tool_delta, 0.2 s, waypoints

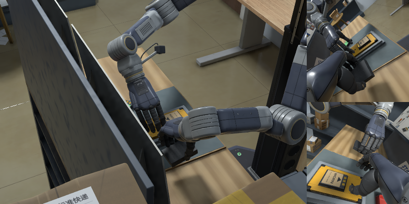R 25 932 971, 27 96 -3, 32 -11 -94, 60, tips 15 10 124, 21 85 126, 4 84 125, -12 85 122, -27 87 109. L 91 920 842, 1 100 1, 45 1 -89, 51, tips 14 -14 124, 20 -80 125, 5 -80 125, -12 -76 121, -28 -75 109. Base. Camera 1020, 1 66 75, 100 -1 0

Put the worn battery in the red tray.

R534484510510482491501t500500500i500500500m500500501r500500500 L500499499500499500485t503460488i500522496m500515496r499502500l500500500 B500500500
